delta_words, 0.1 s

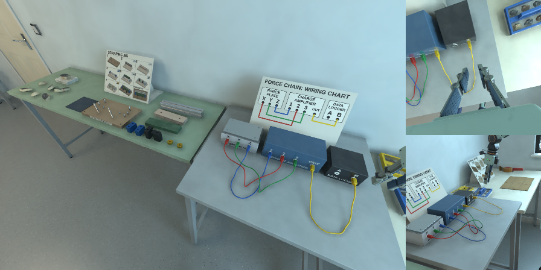R 573 477 293, 10 98 19, 91 -1 -42, 29. Base. Camera 1521, 0 69 73, 100 0 0

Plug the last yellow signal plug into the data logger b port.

R left 9 up 20 near 20 tipaway 0
